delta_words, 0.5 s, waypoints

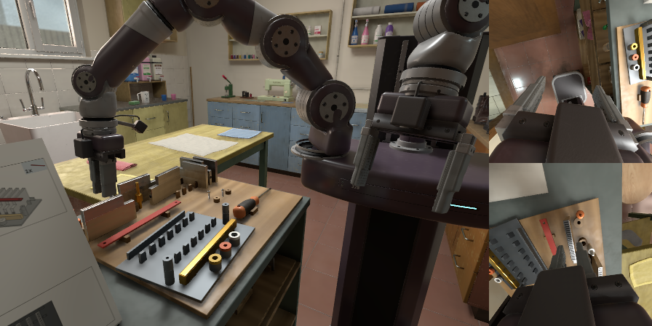R -305 250 542, -5 100 -8, -84 0 54, 24. L 205 151 332, -22 96 -19, -64 0 77, 94. Base. Camera 365, 0 33 94, 100 -1 0

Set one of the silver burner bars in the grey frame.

R down 37 near 1 tipleft 1 L right 1 B500500500
